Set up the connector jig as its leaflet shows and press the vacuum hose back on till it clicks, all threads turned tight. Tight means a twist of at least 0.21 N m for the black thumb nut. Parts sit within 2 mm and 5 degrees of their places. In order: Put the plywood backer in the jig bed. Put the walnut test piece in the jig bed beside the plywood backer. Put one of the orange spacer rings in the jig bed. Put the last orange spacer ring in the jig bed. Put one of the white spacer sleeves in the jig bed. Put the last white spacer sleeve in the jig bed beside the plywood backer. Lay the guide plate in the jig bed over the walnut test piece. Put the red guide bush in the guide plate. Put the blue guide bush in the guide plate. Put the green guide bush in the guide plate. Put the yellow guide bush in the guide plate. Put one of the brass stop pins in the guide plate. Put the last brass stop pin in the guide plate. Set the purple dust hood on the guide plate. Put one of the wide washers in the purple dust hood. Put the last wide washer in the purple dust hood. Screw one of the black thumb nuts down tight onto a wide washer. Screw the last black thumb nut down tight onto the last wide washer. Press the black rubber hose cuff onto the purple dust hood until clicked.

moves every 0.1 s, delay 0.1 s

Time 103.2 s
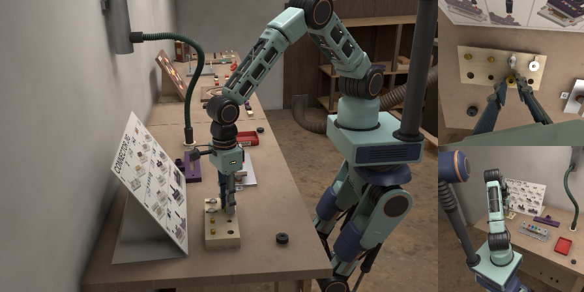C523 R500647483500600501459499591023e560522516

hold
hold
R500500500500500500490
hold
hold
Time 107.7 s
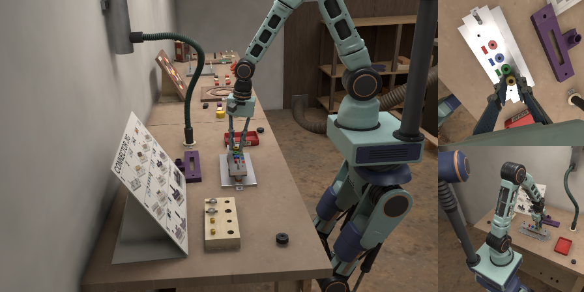C523 R510640572488599502402488517022e573502562

R498500500499500494500
R498502500499500496500
hold
R500501500500500499500
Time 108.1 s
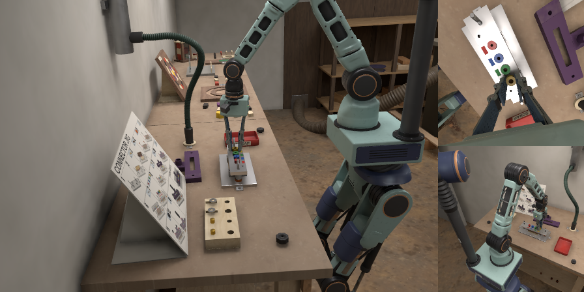C523 R509641572499600501401499517022e568505562

hold
hold
R500502500
R500503500
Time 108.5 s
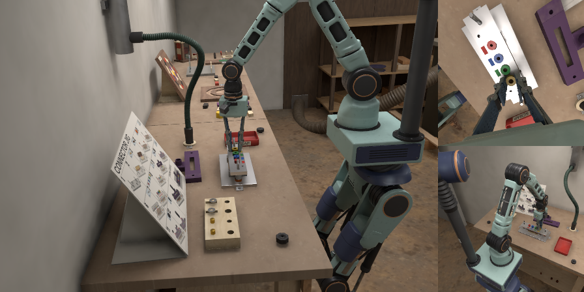C523 R509641572500600501401500517022e567505562

hold
R500501500500500500510
R500501500500500500509
hold
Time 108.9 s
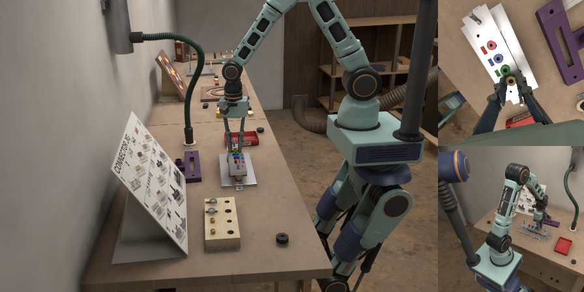C523 R509642572500600501401500517026e566506563

hold
R500499500
R500494500e503498496
R500488500
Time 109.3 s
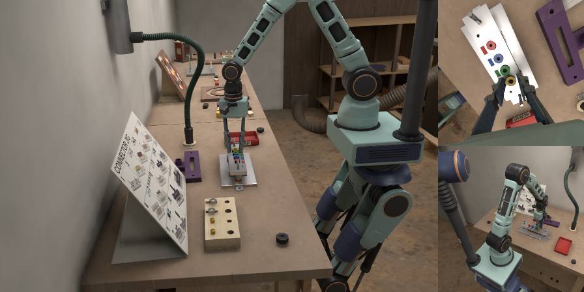C523 R509642572500600500401500517031e566506563

R499483498
R499482495
R497482483
R495484469500500500495
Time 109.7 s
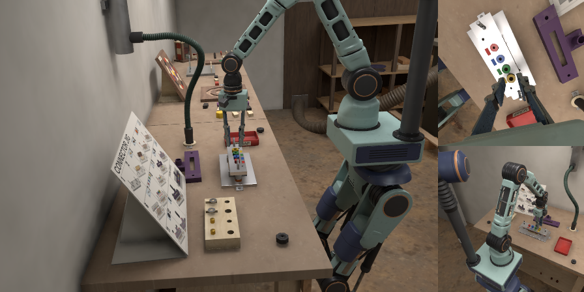C523 R509634570499600501401499517031e571503561

R494489456
R493493450500501499500
R492496447
R492498447
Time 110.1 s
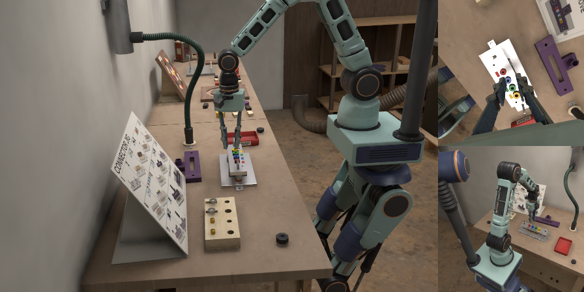C523 R505630551500600501402500518026e572503555

R493499447
R492500447499501501500
R492501447
R493501448500501500500
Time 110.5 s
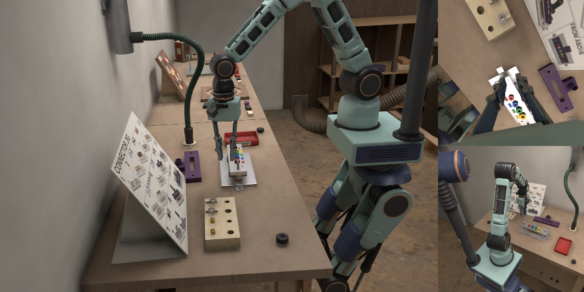C523 R500629528499600501402499519026e568505546

R492502447
R492502447
R492502447499501500500
R492503447e491518472
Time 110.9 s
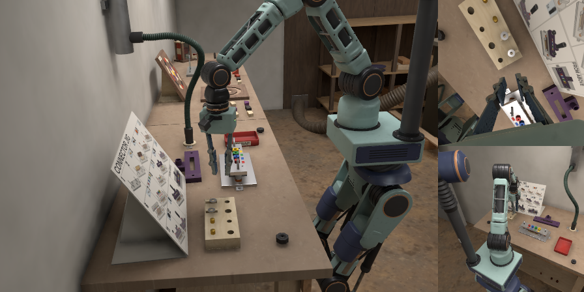C523 R496630504500600501402500520026e563511536

R492505448499501501500
R493505448
R493506450
R493508455500501500500
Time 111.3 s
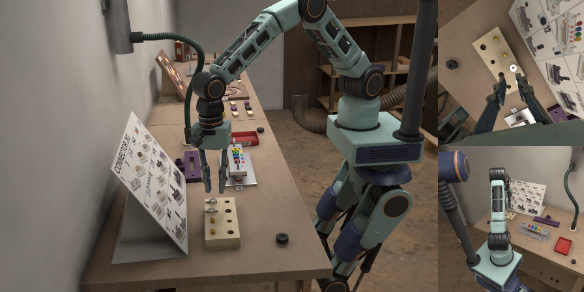C523 R491632482499600501402499521026e558520524

R495510469
R497510482
R499505493
hold
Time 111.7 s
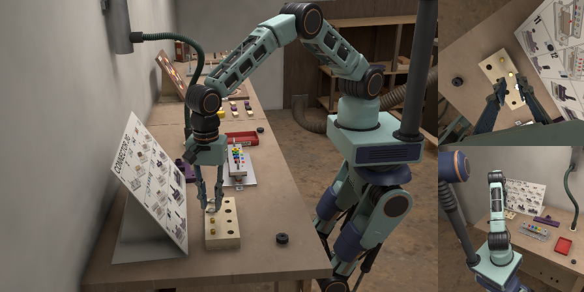C523 R489636469500600502402499522026e554529516

R500500500
hold
R500502500
R500511501500499500500
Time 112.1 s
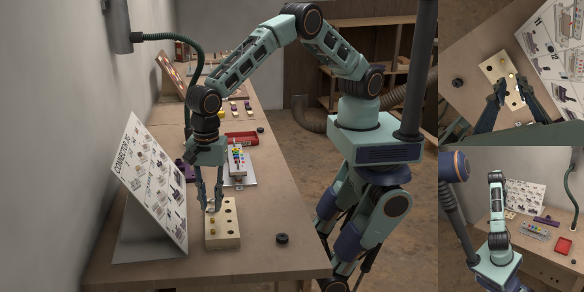C523 R489636469499600501402499522026e554529516

R500520501500498500500
R500523500
R499521499
R500514500
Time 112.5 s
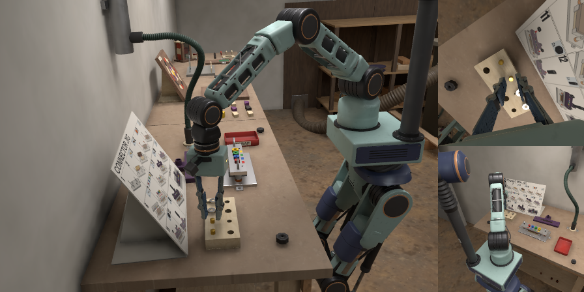C523 R489644469500600501402499520026e552532515

R500507500499500500481
R500502500500501500500
R500501500500502500500
hold
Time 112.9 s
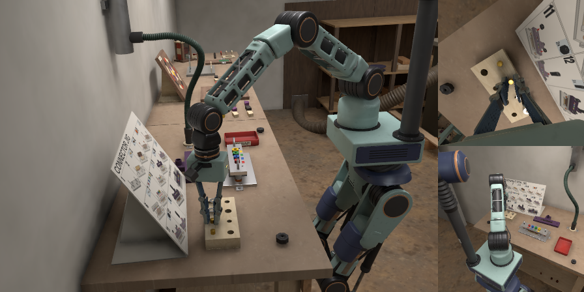C523 R489647469500600501402499521012e551534514

hold
hold
R500496500
R500491500
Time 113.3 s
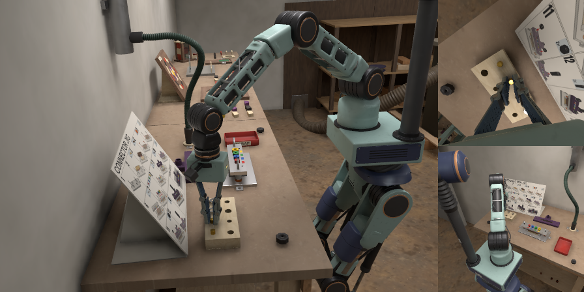C523 R489647469500600501402499522011e551534514

R500483500
R500476501
R500473502
R502474506
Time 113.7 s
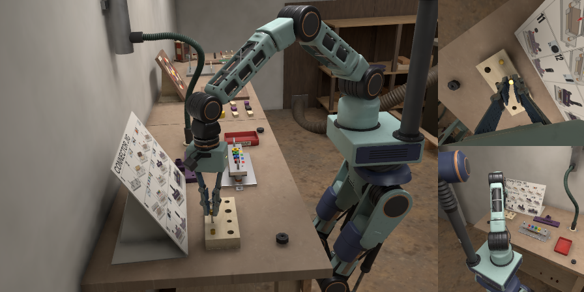C523 R489639469499600500402499522012e553531515

R505473517
R509473530
R512475540
R514478546
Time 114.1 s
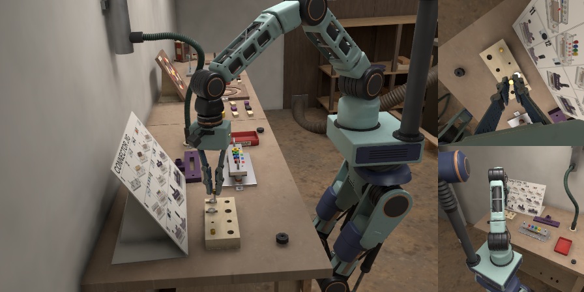C523 R491629477499600500402499522012e558521522

R514480548
R514482548
R514485548
R514486549
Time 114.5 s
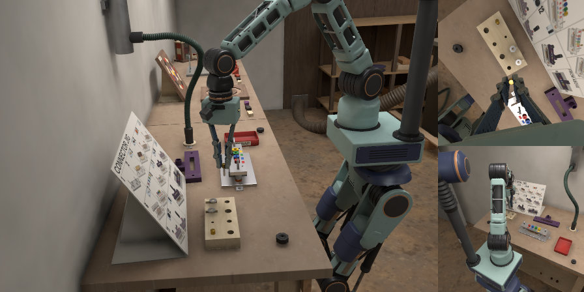C523 R499619500499600500402499522012e567509534

R515488550
R515492550
R514498550
R513504548501501500500
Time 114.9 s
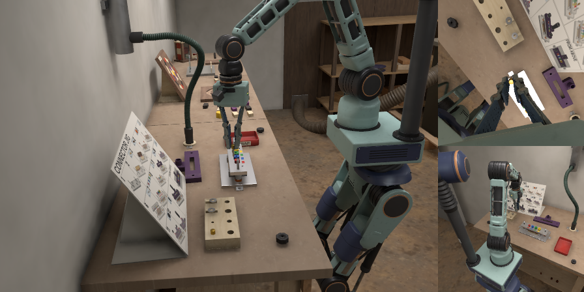C523 R507614521499600500402499522012e578501545

R513514543
R510522535
R507531525
R504536516e483506496
